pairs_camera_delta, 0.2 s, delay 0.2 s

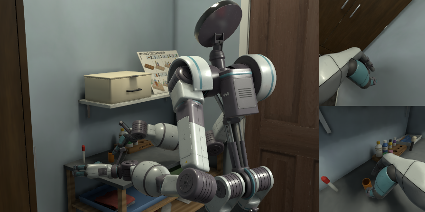R -251 255 2095, -63 74 23, 12 -20 97, 32, tips 21 22 153, 22 94 155, 9 54 93. L -380 300 1734, -77 6 64, 64 -6 77, 22, tips 21 -37 154, 30 -80 155, 6 -79 155. Base. Camera 718, 0 -98 -19

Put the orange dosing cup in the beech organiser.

R: position x=-20 y=+13 z=+6 rotation rx=-0.1 ry=+0.0 rz=+0.0 grip=-1 thumb thumb_x=+0 thumb_y=+0 thumb_z=+0 index index_x=-1 index_y=+0 index_z=+0 middle middle_x=+0 middle_y=-1 middle_z=+0 | L: position x=+0 y=+1 z=+0 grip=+1 thumb thumb_x=+0 thumb_y=+0 thumb_z=+0 index index_x=+0 index_y=+0 index_z=+0 middle middle_x=+0 middle_y=+1 middle_z=+0 | base forward=+0 left=+0 turn_left=+0.0
